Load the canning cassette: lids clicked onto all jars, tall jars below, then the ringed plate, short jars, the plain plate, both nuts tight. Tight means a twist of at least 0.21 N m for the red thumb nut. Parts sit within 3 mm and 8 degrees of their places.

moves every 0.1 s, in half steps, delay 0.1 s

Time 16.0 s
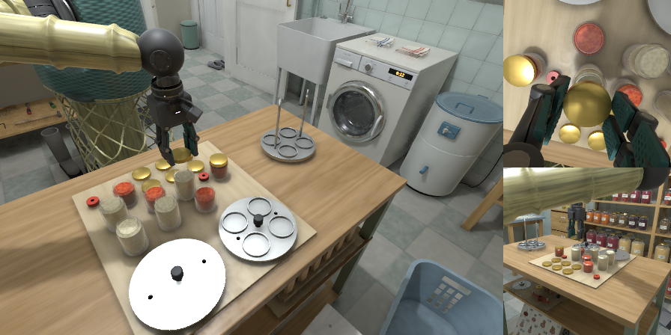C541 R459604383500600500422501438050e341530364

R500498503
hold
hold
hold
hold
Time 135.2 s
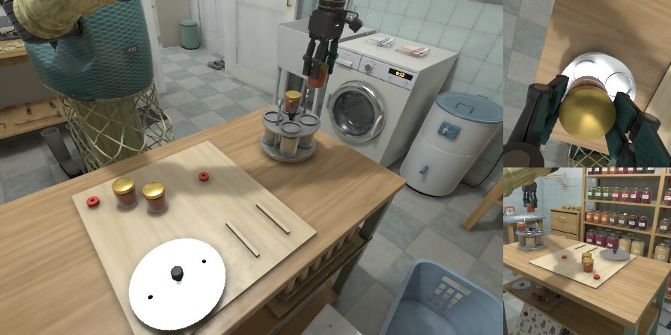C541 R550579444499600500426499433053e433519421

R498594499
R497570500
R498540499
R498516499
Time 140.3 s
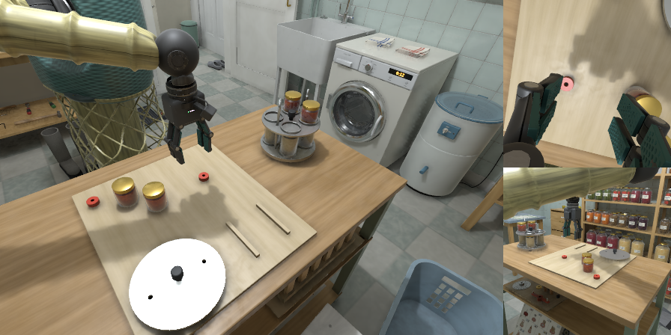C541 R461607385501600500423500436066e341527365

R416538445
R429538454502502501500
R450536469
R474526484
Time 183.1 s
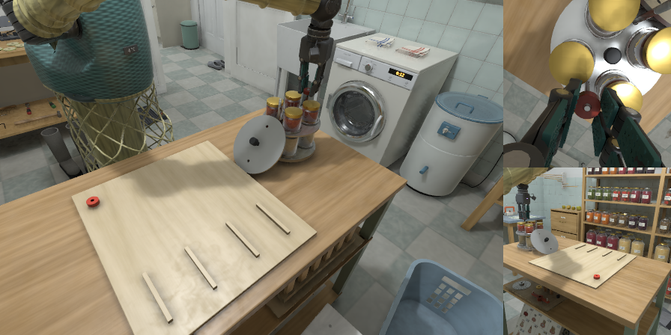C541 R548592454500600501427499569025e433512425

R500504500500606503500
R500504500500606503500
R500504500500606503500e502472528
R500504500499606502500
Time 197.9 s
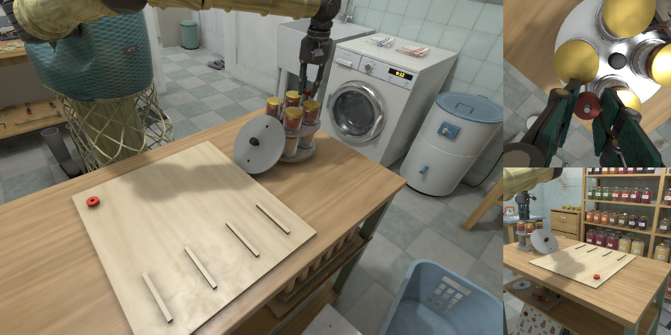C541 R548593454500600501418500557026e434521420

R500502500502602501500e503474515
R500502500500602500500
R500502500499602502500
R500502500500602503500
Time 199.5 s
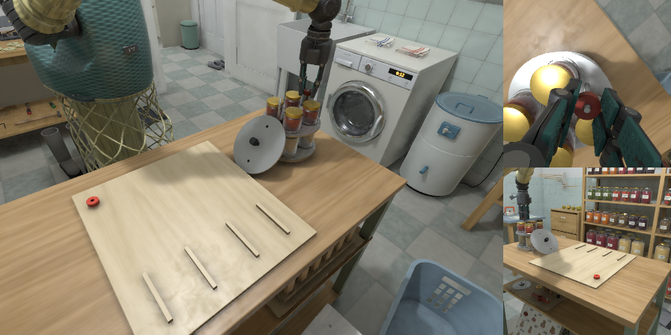C541 R548593454500600501586501450025e434500438

R498502499499534502500
R500502500499512502500
hold
hold
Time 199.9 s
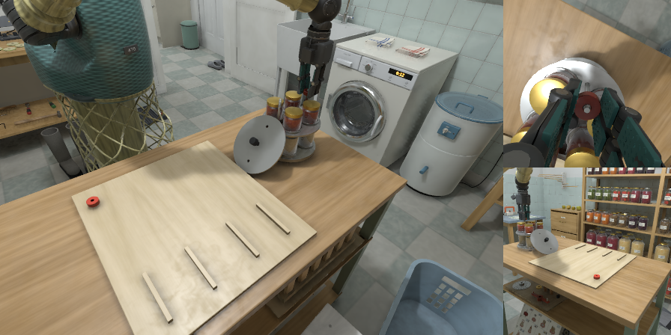C541 R548593454500600501573501432025e434499439

R498502499500498500510
hold
hold
hold
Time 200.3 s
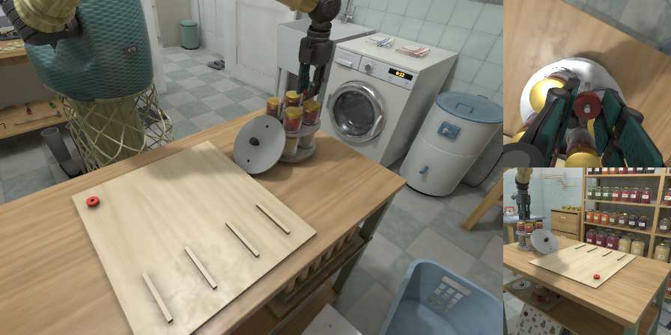C541 R548593454500600501573501432036e434499439

R502498501500492500500
R502498501500458500500
R500500500500418500500
R500500500501400498500e499522473
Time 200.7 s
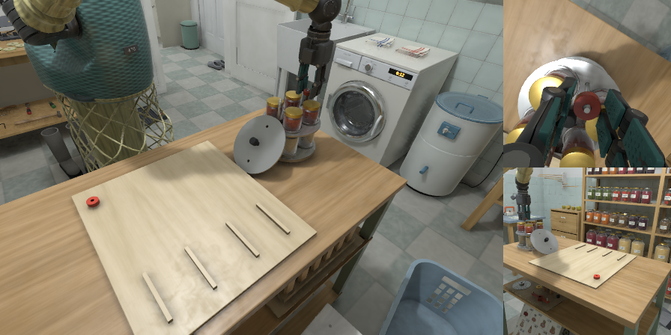C541 R548593454500600501586501450035e434502436

R500500500501398498500
R499498502500398500500
R499500502500398500500
R500502500501398498500
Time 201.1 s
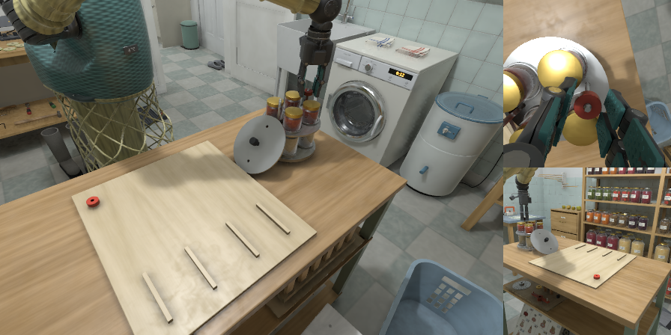C541 R548593454499600501597501524035e434507431

R500500500501398498500
R500500503500398497500
R500498503500398497500
R500500500500398500500e500520487
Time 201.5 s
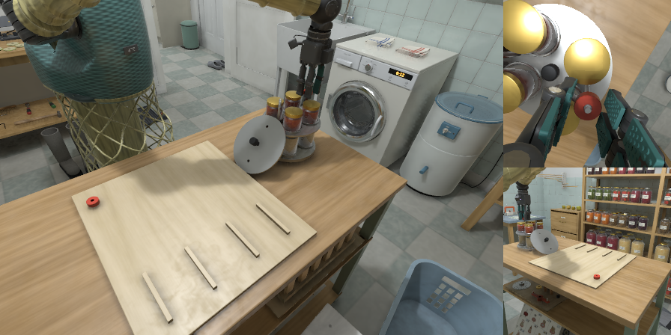C541 R548593454500600501552499585035e433513425

R500500500500398500500
R500500503501398498500
R500502500501398498500
R500500497500398500500
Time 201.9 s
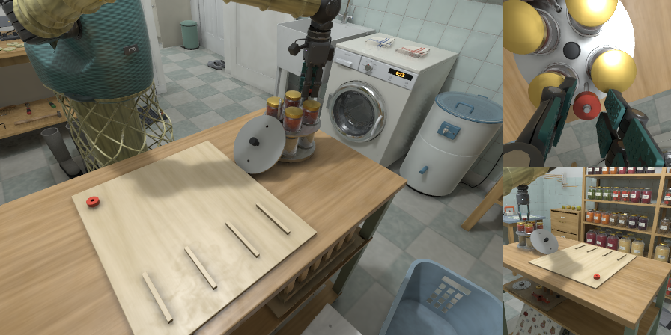C541 R548593455500600501478499598035e434518422

R500500500500398500500
R500498503500398497500
R499500502500398497500
R499500502500398500500
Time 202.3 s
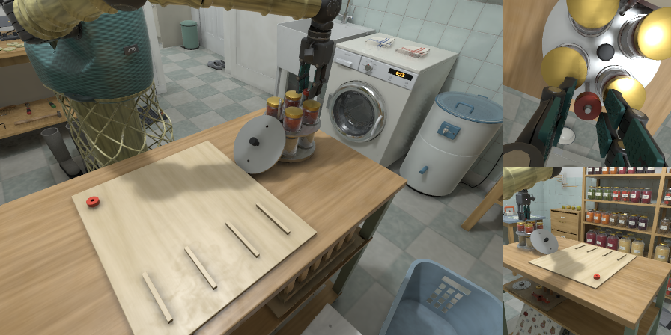C541 R548593454500600501416500554035e433523419

R500500500500398500500
R502500501500398500500
R500500500498398499500
R500498500500398497500e500510494
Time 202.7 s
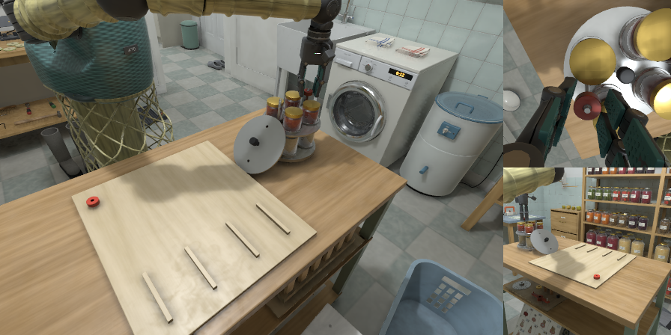C541 R548593454499600501402500480035e434527418

R500500500501400498500
R500500500500416500500
R500500500500438500500
R499500502500466500500
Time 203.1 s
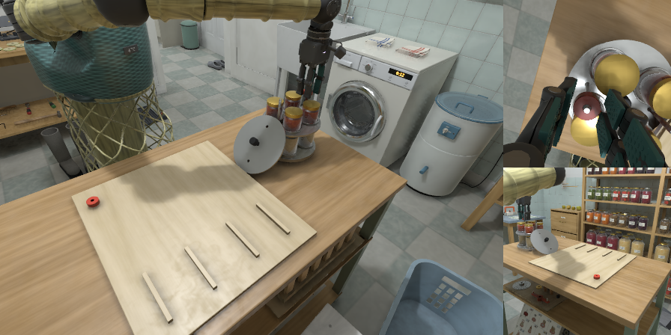C541 R548593454500600501436501423035e434530417

hold
hold
R502498501500502500484
hold
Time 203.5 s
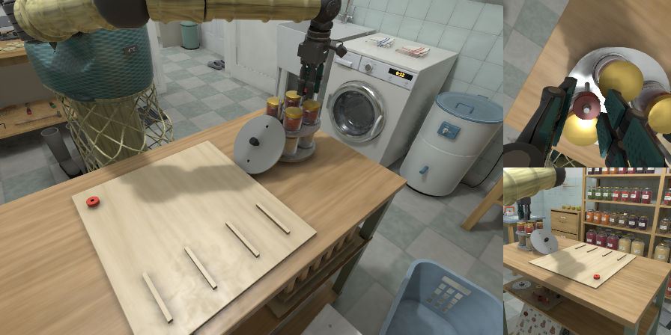C541 R548593454500600501443501418035e434530417

R500500500
hold
R499500502500506500500
R499500502500542500500
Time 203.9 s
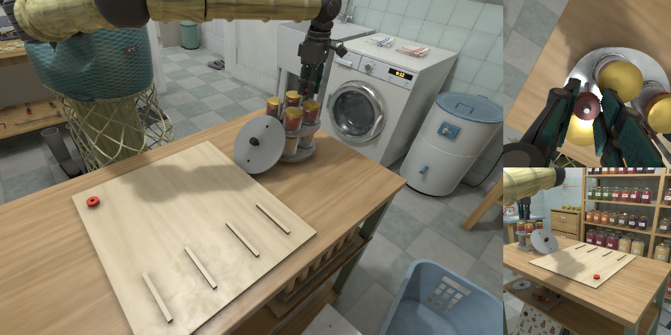C541 R548593454500600501443501418027e434530417

R499500502500582500500
R499500502499600502500
R499500502499602502500
R500500500502602501500
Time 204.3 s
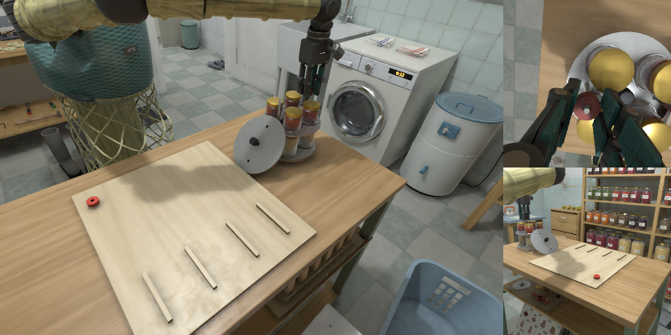C541 R548593454500600501406500465027e434526418

R502500501500602503500
R502500501500602503500
R502500501499602502500
R502500501500602503500
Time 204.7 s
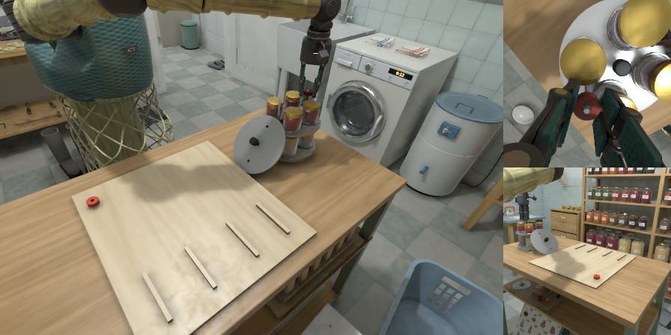C541 R548593454500600501408500540027e434523420

R502500501502602501500
R502500501502604501500e501474514
R502500501500604503500
R502502501500602503500
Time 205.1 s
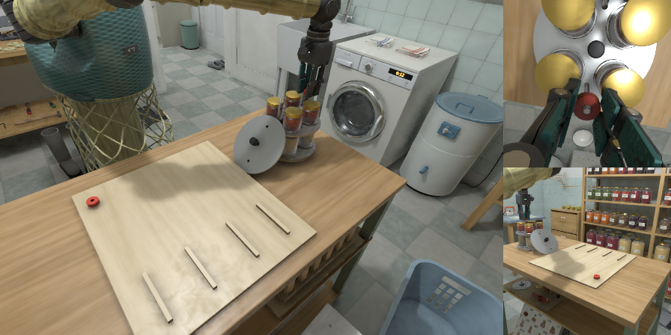C541 R548593454500600501463499593027e434517423

R500502500500602500500
R500502500500602500500
R501502498500602503500
R501502498500602503500
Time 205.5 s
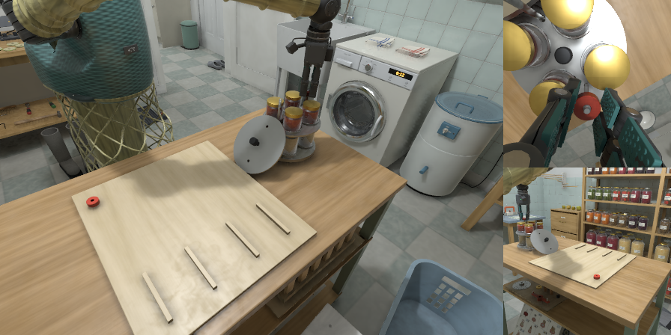C541 R548593454500600501538499593027e434513426

R500502500499602502500
R500502500499602502500
R501502498499604502500e502470528
R500502500499604502500
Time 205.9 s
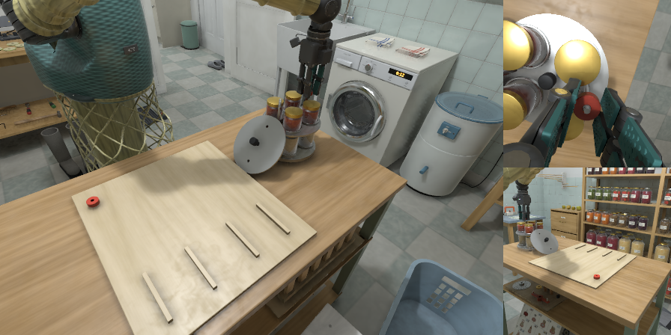C541 R548593455500600502592499540027e434507430

R500502500499602502500
R498502499499602504500
R498502499499598504500
R498502499499582504500
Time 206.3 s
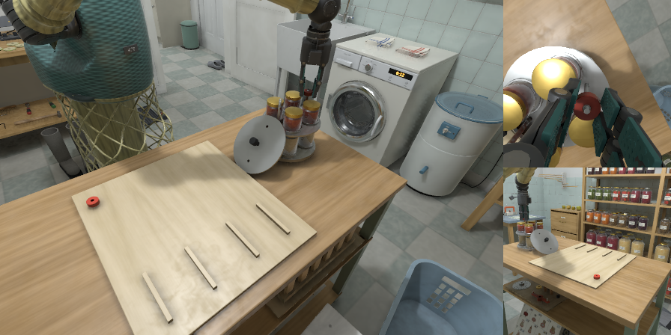C541 R548593455501600501593500465027e434501436

R498502499500562503500
R498502499500534503500
R498502499500512503500
hold
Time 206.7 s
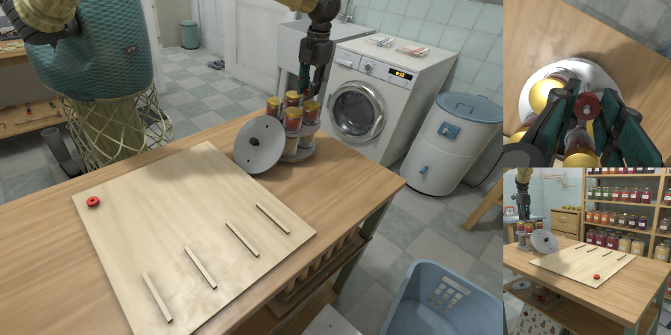C541 R549593455500600501573500432027e434500438

hold
R500500500500500500500
hold
hold
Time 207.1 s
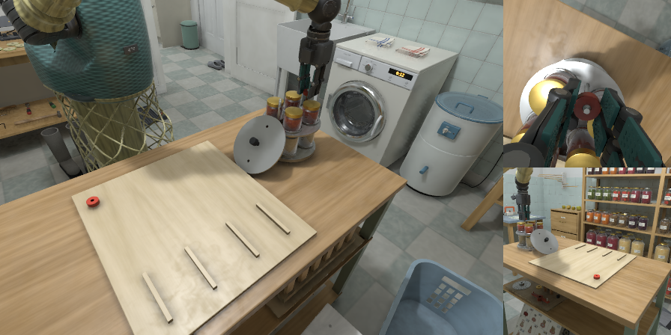C541 R549593455501600501572500431027e434499438

hold
R500500500500500500500
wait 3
R500500500500500500510
R500500500500500500509
hold
hold
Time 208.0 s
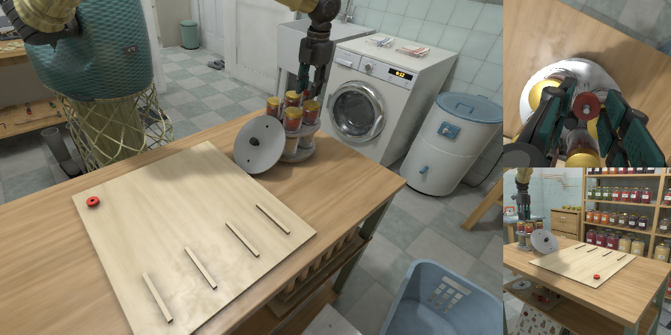C541 R549593454501600501572500431036e434499438

hold
R499500502500470500500e501522474
R498500499500428500500
R498504496500404500500
R500500500500398500500
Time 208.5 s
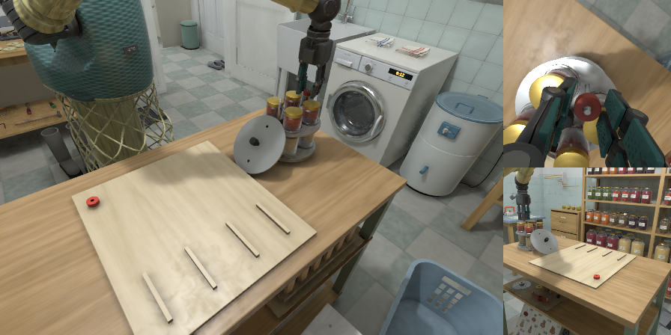C541 R548593454500600501592500460036e434505432

R500500503500398500500
R500500500500398500500
R498502499501398498500
R500500500501398498500
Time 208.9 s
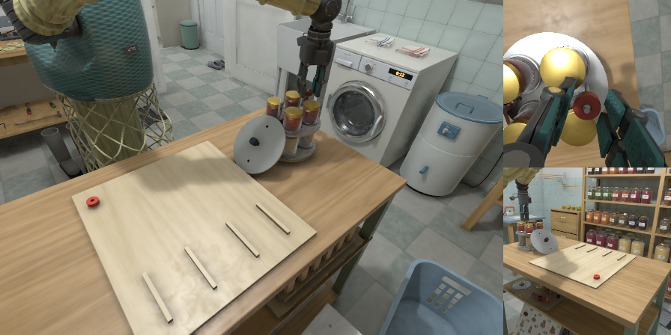C541 R548594454499600501593500536036e434511427

R499498502500398497500
R500500503498398499500
R500500500500398500500
R500500500500398500500
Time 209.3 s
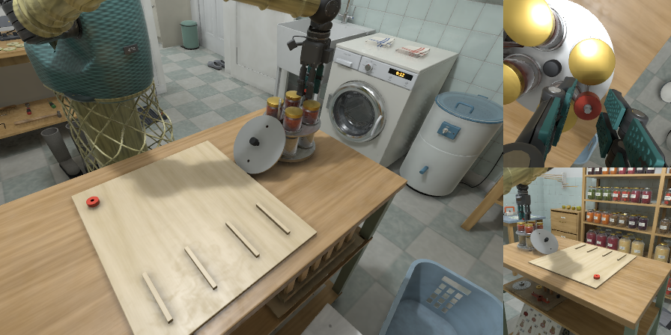C541 R548594454500600501542500591036e434517423

R500500500501398498500
R500500503501398498500
R500500500500398500500
R500500500498398499500
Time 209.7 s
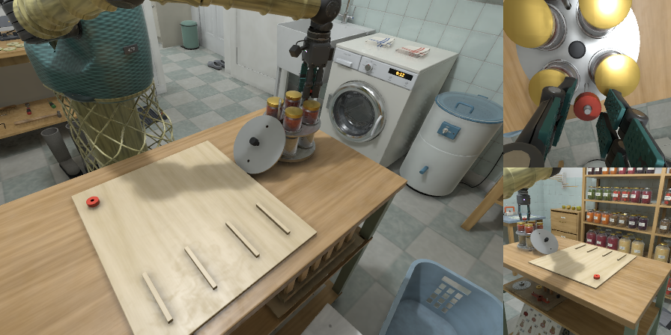C541 R548593454500600501467499594036e434522420

R500500503501398498500
R499498502501398498500
R500500500500398500500
R500500500498398499500
